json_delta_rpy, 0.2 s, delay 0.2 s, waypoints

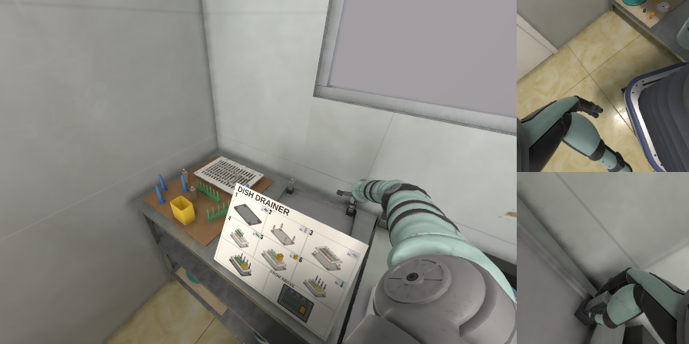R 368 -764 853, 2 0 -100, 43 -90 1, 16, tips 13 24 104, 18 52 105, 3 53 105. L 86 275 538, -56 -40 -73, -67 -29 68, 81, tips 13 10 103, 18 -89 104, 3 -90 105. Base. Head -34 35. Camera 79 -52 1504, 66 -46 -59, -57 -82 2

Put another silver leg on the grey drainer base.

{"right": {"position": {"x": -0.3, "y": -0.2, "z": -4.2}, "rotation": {"roll": -0.1, "pitch": 0.0, "yaw": 0.0}, "grip": 0.01, "thumb": {"thumb_x": 1.0, "thumb_y": 8.1, "thumb_z": -2.0}, "index": {"index_x": 0.0, "index_y": -6.0, "index_z": -2.0}, "middle": {"middle_x": 0.1, "middle_y": -1.8, "middle_z": -0.7}}, "left": {"position": {"x": 0.0, "y": 0.3, "z": 0.6}, "rotation": {"roll": -0.4, "pitch": 0.0, "yaw": 0.0}, "thumb": {"thumb_x": -0.1, "thumb_y": 0.0, "thumb_z": 0.0}}, "base": {"forward": -0.3, "left": -0.5, "turn_left": 0.0}}
